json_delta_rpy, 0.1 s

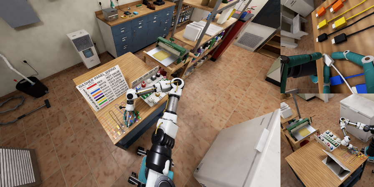R 365 -279 16, -12 70 -71, 12 -70 -71, 25, tips 0 -21 200, 17 8 199, -16 8 199. Base. Head -71 56. Camera 180 -77 901, 18 -53 -83, -95 -32 0

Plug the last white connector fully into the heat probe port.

{"arm": {"grip": 0.13, "thumb": {"thumb_x": 0.0, "thumb_y": 6.2, "thumb_z": 0.0}, "index": {"index_x": -6.8, "index_y": -4.9, "index_z": 0.0}, "middle": {"middle_x": 7.0, "middle_y": -4.9, "middle_z": 0.0}}}
